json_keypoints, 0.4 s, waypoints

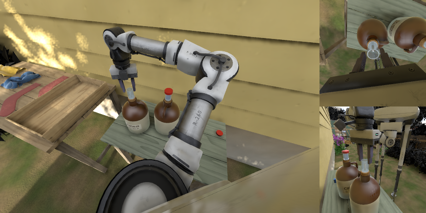R 701 2 336, -7 0 -100, -15 -99 1, 40. Camera 245 -23 687, 63 -19 -75, -29 -96 0
{"arm": {"points": [708.7, 1.0, 455.6, 705.3, 31.4, 335.7, 696.0, -28.3, 336.1]}}

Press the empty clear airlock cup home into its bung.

{"arm": {"points": [700.3, 1.8, 468.1, 704.9, 31.1, 348.0, 695.5, -28.5, 348.3]}}
